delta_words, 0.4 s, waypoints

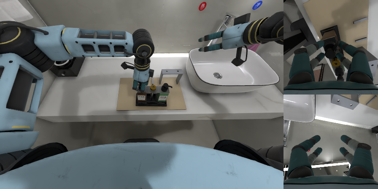R 279 233 384, -25 64 72, -94 1 -33, 49, tips 19 -33 131, 19 32 131, -19 33 131, -19 -32 131. L 0 398 281, -1 100 0, 32 0 95, 32, tips 18 24 131, 19 -24 131, -19 -24 131, -19 24 131. Camera 564, 0 86 50, 100 0 0

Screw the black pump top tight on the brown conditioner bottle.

R right 0 open 1t500499500i500500500m500500500r500500500 L down 8 tipaway 0 close 11t500495500i500504500m500505500r500493500
